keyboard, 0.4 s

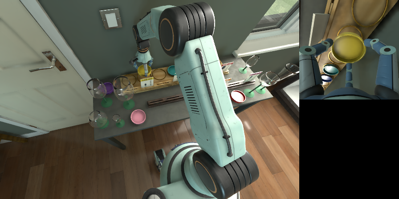R -36 611 552, 0 100 -1, -24 2 97, 85, tips 0 -52 147, 43 24 146, -43 25 146. Base. Head -14 62. Camera 717, 0 88 47, 100 0 0

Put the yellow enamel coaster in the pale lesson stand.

> a2 f46 w2 x15
